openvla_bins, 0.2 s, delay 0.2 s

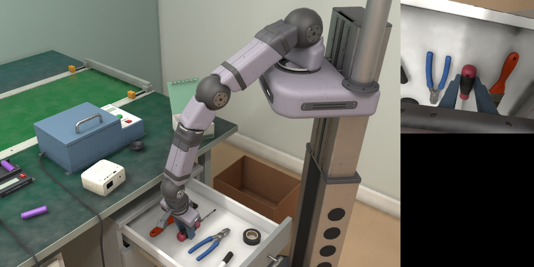R -45 336 1341, 13 65 75, -77 -41 49, 33. Camera 1512, 0 -85 -52

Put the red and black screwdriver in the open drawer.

128 129 129 128 128 128 0
